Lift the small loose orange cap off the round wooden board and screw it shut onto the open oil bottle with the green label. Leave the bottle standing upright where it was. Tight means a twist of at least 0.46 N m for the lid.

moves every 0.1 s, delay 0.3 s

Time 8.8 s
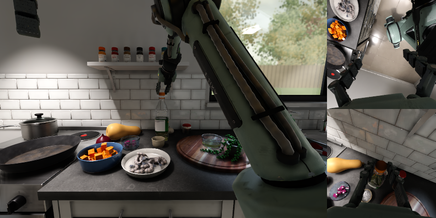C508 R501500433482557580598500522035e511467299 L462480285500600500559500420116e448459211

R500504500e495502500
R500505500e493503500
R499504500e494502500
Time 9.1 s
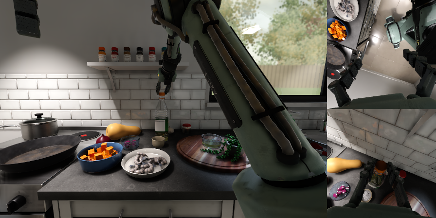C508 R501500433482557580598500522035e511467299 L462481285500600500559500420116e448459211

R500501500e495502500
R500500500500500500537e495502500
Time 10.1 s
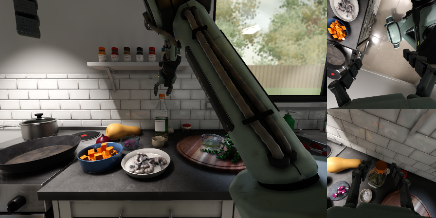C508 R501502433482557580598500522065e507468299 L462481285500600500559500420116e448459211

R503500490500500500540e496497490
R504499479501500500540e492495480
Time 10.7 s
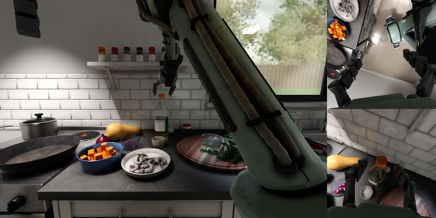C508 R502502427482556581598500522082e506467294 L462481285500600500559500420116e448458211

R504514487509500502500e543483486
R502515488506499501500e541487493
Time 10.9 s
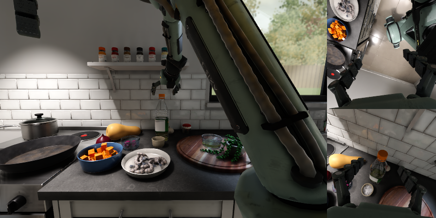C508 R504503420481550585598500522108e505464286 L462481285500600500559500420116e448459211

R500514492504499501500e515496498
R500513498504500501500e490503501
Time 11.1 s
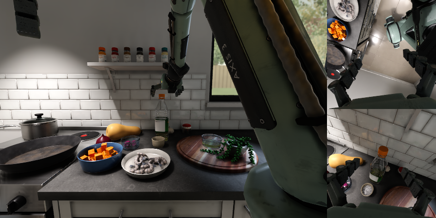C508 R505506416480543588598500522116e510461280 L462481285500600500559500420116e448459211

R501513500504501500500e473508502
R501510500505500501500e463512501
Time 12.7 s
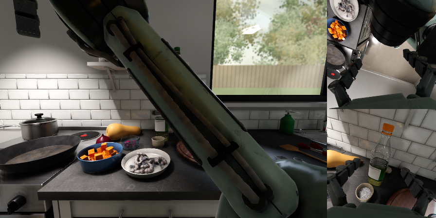C508 R505528414479517596598500522116e485477288 L462481285500600500559500420116e448459211

R494520525e497515526
R493519528e500515528
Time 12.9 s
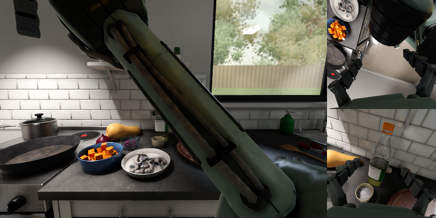C508 R505530415479517596598500522116e485477289 L462481285500600500559500420116e448459211

R493515531
R493509529
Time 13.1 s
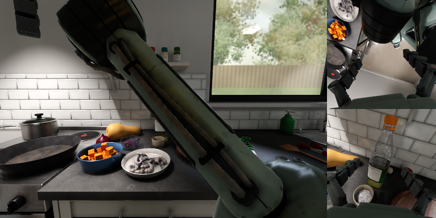C508 R504534420479518596598500522116e484480293 L462481285500600500559500420116e448459211

R495504523
R497501514
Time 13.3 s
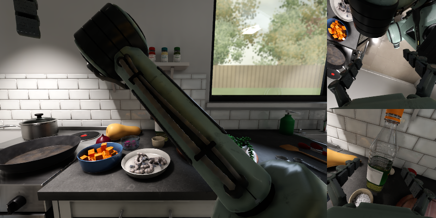C508 R502538427478518596598500522116e484484299 L462481285500600500559500420116e448459210

R499500506
R500499501
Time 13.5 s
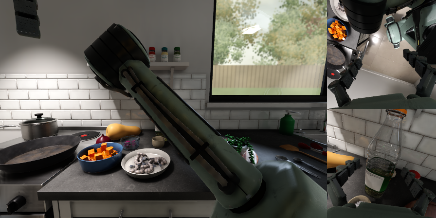C508 R501540433478518596598500522116e484487305 L462481285500600500559500420116e448459210

hold
R500499500500500500460
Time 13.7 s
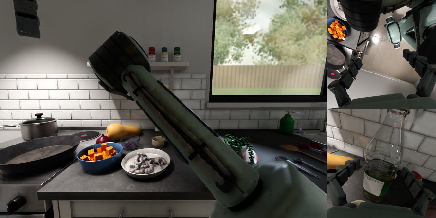C508 R500540435478518596598500522116e484489307 L462481285500600500559500420116e448459210

R500500500500500500460
R500500500500500500460
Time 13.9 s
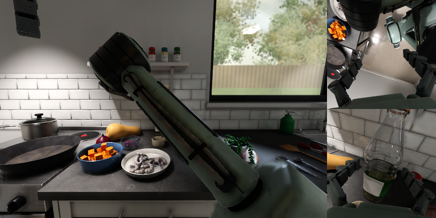C508 R500540436479517596598500522116e484489307 L462481285500600500559500420116e448459211

hold
R500500500500500500460
R500500500500500500460
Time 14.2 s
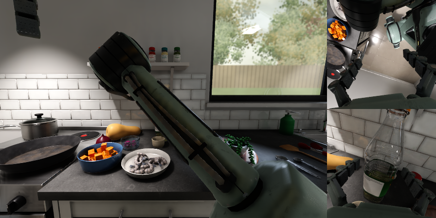C508 R500539436479517596598500522116e484489307 L462481285500600500559500420116e448459211

R500500500500500500460
R499500500500500500490
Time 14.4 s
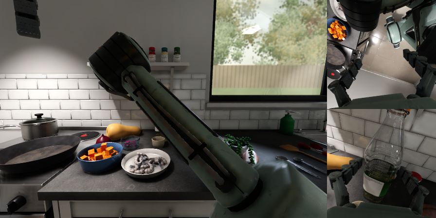C508 R500540436479518596598500522100e484489307 L462481285500600500559500420116e448459211

R499500500500500500490
R500500500500499500490
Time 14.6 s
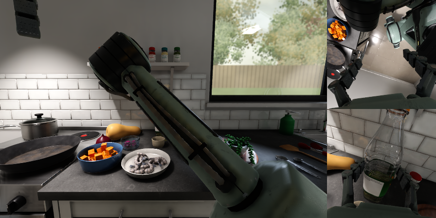C508 R500539436479517596598500522082e484489307 L462481285500600500559500420116e448459211

R500500500500499500490
R500500500500500500490
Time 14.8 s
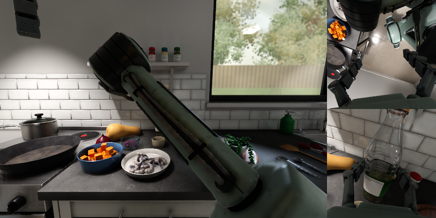C508 R500539436479517596598500522079e484489307 L462481285500600500559500420116e448459211

hold
hold
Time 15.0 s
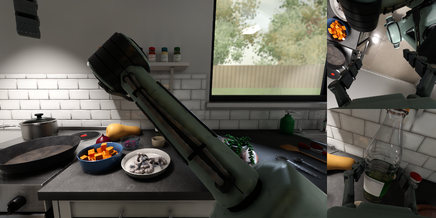C508 R500539436478517596598500522079e484489307 L462481285500600500559500420116e448459211

hold
hold
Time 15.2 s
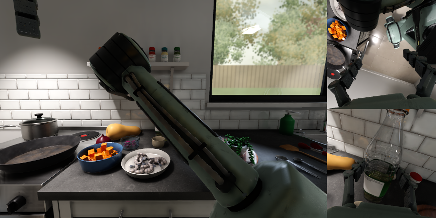C508 R500539436478517596597500522079e484489307 L462481285500600500559500420116e448459211

hold
R499491498
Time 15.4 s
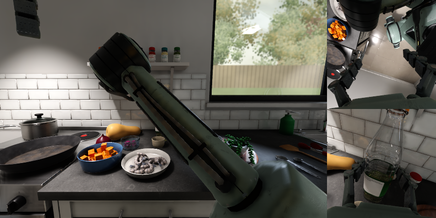C508 R500539436478517596598500522079e484489307 L462481285500600500559500420116e448459211

R499480496
R498466494500499501500
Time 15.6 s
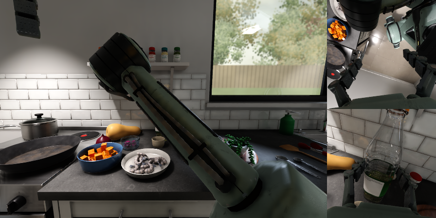C508 R500539436478517596598500522079e484489307 L462481285500600500559500420116e448459211

R496460488500498501500e514474480
R492463476501493500500e517471474
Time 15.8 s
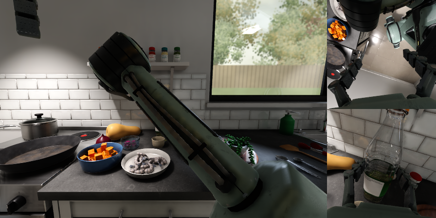C508 R500539435478518596598500522079e484489306 L462481285500600500559500420116e448459210

R489472463501488500500e517472471
R488484455501485500500e516476472
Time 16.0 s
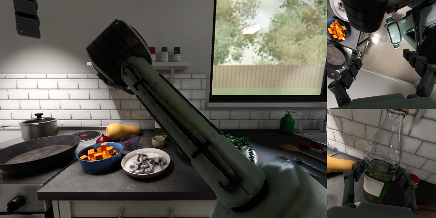C508 R500532434478518596597500523079e486485303 L462481285500600500559500420116e448459210

R486494451501482500500e516480476
R484500450500480500500e518482480
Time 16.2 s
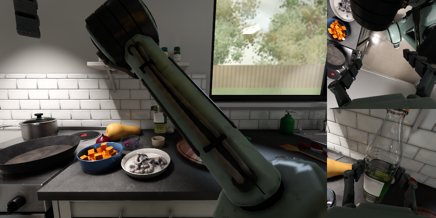C508 R498524429473518595596500527079e489478297 L462481285500600500559500420116e448459211

R484500449500479500500e521483484
R485499449500477500500
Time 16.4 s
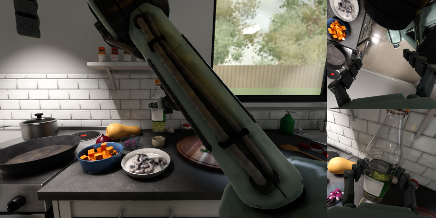C508 R496520422466518592594500535079e493472290 L462481285500600500559500420116e448459211

R485500449500476500500e509494493
R485500450500476500500e506497496
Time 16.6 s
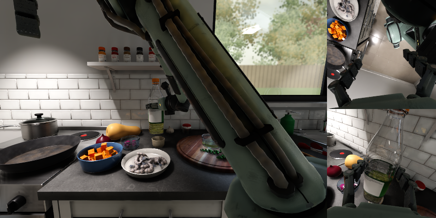C508 R493520411453517587588500547079e497468286 L462481285500600500559500420116e448459211

R485500450501475501500e503499500
R486499451501475501500e500501503
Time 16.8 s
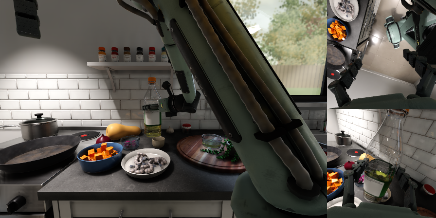C508 R489520399440518578579500561079e501465282 L462481285500600500559500420116e448459211

R486500452500475500500e504499503
R484500452500475500500e509496502
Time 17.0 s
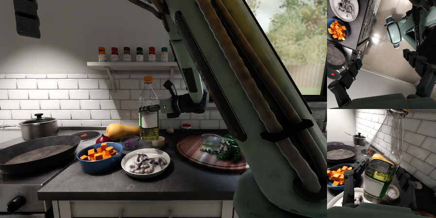C508 R485520385424518563564500577079e502464280 L462481285500600500559500420116e448459211

R485499452501475501500e509496501
R484499451501475501500e507497500
